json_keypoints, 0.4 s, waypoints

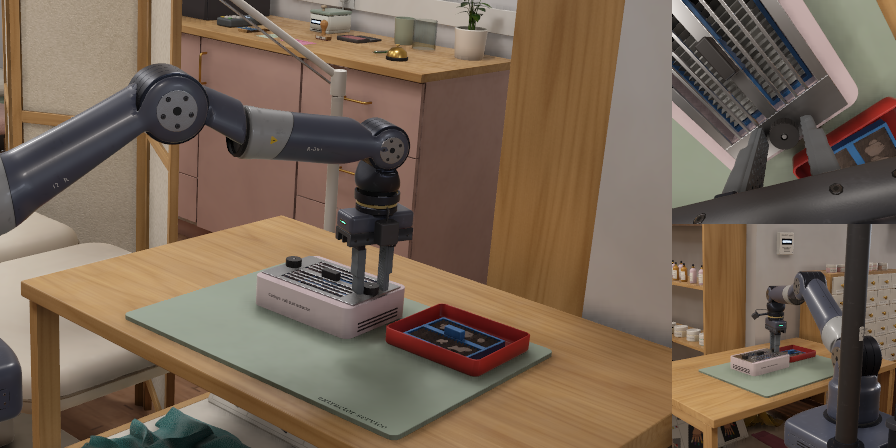R 689 -204 78, 1 1 -100, 97 -24 0, 34. Camera -476 -1352 688, 65 69 -30, 74 -67 6
{"arm": {"points": [688.8, -204.9, 198.2, 663.4, -197.8, 78.1, 715.5, -210.7, 78.3]}}

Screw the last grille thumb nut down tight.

{"arm": {"points": [689.5, -204.5, 197.8, 679.7, -202.5, 77.8, 699.3, -206.6, 77.8]}}
